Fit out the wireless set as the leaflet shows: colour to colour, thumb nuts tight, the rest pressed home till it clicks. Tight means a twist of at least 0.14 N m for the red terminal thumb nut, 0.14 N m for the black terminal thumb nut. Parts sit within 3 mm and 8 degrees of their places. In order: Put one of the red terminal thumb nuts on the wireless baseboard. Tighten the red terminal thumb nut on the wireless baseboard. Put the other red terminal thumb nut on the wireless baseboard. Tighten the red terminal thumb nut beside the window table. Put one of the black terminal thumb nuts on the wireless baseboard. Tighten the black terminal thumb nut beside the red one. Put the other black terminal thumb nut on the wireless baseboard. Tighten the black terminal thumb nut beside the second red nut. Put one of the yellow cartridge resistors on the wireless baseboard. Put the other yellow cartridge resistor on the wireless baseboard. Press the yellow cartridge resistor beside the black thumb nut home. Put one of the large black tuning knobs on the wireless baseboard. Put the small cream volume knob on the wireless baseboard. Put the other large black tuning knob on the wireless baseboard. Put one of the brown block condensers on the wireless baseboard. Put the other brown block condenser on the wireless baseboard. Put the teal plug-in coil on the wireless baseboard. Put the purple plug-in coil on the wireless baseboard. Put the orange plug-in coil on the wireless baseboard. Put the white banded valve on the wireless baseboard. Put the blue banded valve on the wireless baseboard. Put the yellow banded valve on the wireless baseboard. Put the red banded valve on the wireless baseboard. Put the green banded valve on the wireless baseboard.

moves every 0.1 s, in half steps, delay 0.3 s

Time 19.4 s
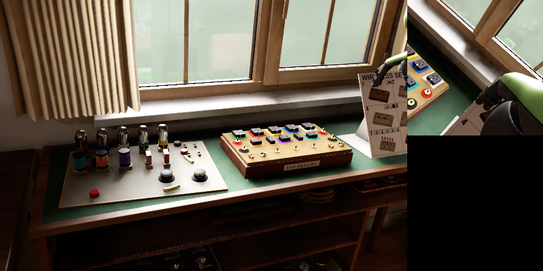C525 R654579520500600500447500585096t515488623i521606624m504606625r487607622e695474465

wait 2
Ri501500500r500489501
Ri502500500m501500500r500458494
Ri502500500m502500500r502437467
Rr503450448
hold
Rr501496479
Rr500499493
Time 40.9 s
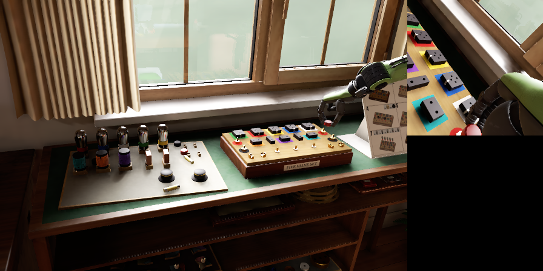C525 R613617535499600507431494572018t515529624i524563625m506563625r490543556e701543518

hold
R501502502498500504500
R501504504497500507500
R501508504496500505500
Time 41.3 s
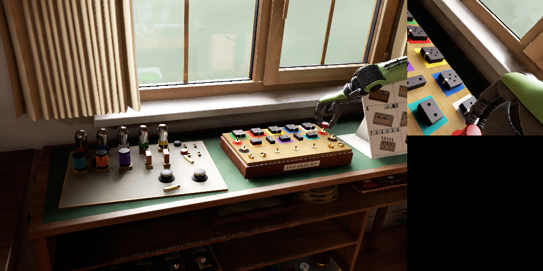C525 R612618537500600506433495574018t515529624i524563625m506563625r490543556e699543516

R501510502
R499510498
R499510498
R500510500
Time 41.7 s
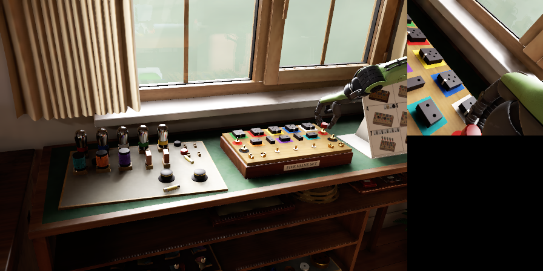C525 R612619537496600504433494574018t515529624i524563625m506563625r490543556e699543517

R500506500500500500500
hold
hold
R500502500498516497500t502520493i498489497m500488495
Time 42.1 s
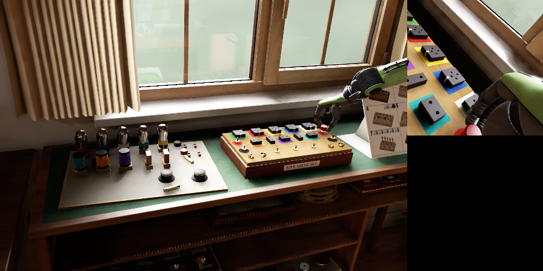C525 R612622537496600503433495574018t515530624i524563625m506563625r490543556e699544516

R501502502494534495500t503526490i498486495m499486493
R501500502489554495500m499485493
R502500503488572496500
R502502503488584496500
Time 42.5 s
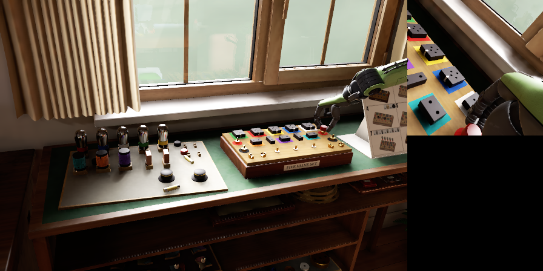C525 R612622537497600502437496577018t514530624i524563625m506563625r490543556e697544515

R502502503489590498500
R504500502492586498500t504527489i497488496
R506500501494578499500t503521493i498491497m500490496
R504502499497562502500t501507498i499497499m500497499
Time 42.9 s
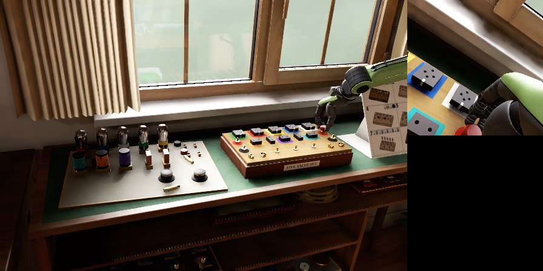C525 R612622537499600494482506598017t514530624i525562625m506562624r490543556e686544508

R504500499498542501500t499500500i500501500m500501500
R502500499498522501500t499499500i500502500m500503500
Rt499498499i500503500m500504500
R500500500500490500500t499498499i500503500m500504500
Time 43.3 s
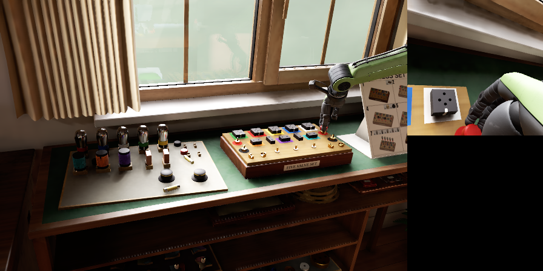C525 R612622538494599491538510592018t515529624i524562625m506562624r490543556e670538500

R500500500502480499500m500501500
R498500501502476499500t500498500r500500501
R498500501500476500500t500499500i500501500m500501501r500498505
R499504503500482500500t501500500i499502500r500499505
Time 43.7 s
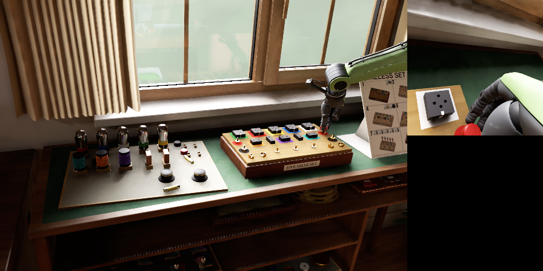C525 R612622537493599491545511589024t514526624i525565625m506566624r490543556e668537499

R501508504500490500500m500502501r500499505
R500506507500494500500r500499505
R497502509501496502500
R495500511501496502500t500502500r500499503
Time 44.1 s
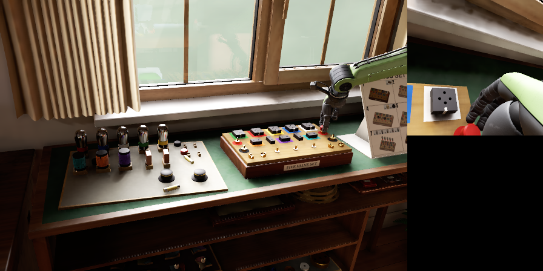C525 R613623538495599491530510595027t514525624i524567625m506567625r490541560e673539501

R495500511
R495500511500498500500t502505500
R495500511501498502500t503507500
R496500512501498502500t504508500
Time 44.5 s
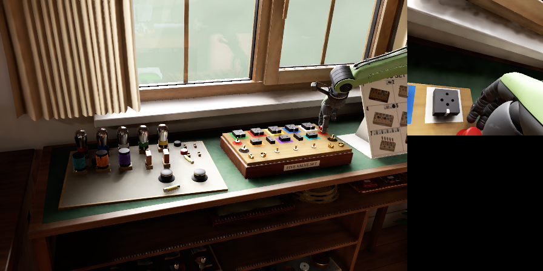C525 R612623539495599491526510596031t513522624i524568625m506568625r490540565e672539502

R497500514500498500500t504509499
R499500513500498500500t503511499
R501500512501498502500t502512498
R502500513t500512498
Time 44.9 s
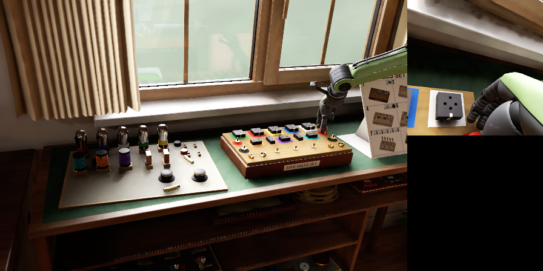C525 R611623540494599490524511596033t514520625i524568625m506568625r490540565e671538502

R505500514502498499500t499512498
R507500514t497511498
R509500513t495510498
R511500512t493507498
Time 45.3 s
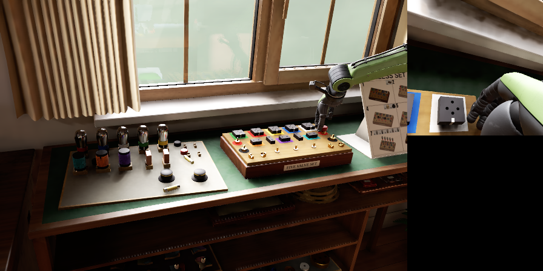C525 R610623542493599490523511597029t519523625i524568625m506568625r490540565e671537502

R510502508502500499500t493503499
R512502506t492501499
R512500504502502499500t492498500
R511500502t493494500
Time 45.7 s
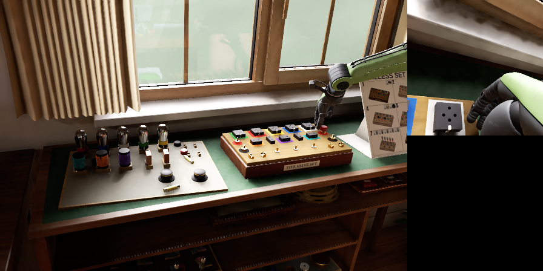C525 R610623545494599491522510597021t520532624i524568625m506568625r490540565e670537503

R510502500501502497500t494492501
R510502498501502497500t495490501
R511500495502502499500t496489502
R511500495502502499500t496488502
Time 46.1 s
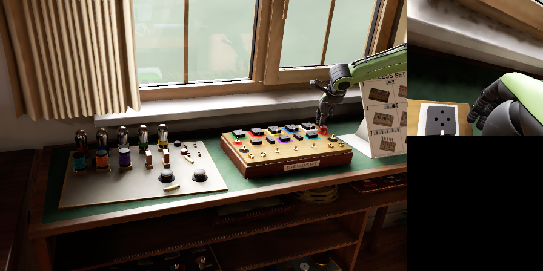C525 R612623546494600492523509597018t515535622i524568625m506568625r490540565e672537504

R513500494502504499500t497487502
R510502490t497487502
R509502489501502497500t498486502
R508502487501502497500t498486502
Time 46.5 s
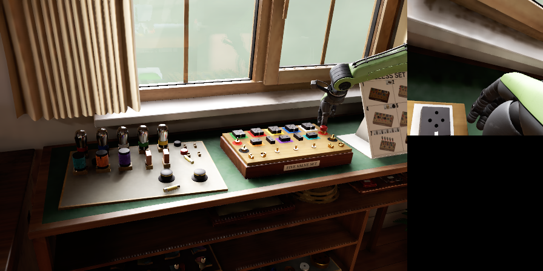C525 R614623547495600493525508596021t514532623i524568625m506568625r490540565e673538504

R507502485t499485501
R504502485502502499500t500485501
R504500485
Rt503487502
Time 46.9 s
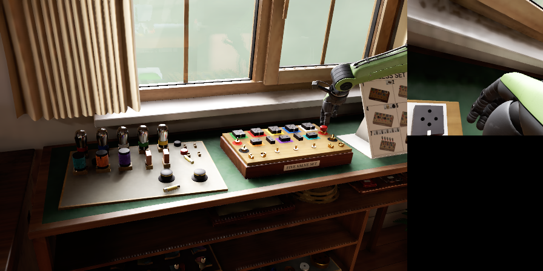C525 R616623547496600494528507596024t512529624i524568625m506568625r490540565e674538505

Rt505489502
Rt507493501
Rt508497501
Rt509499500
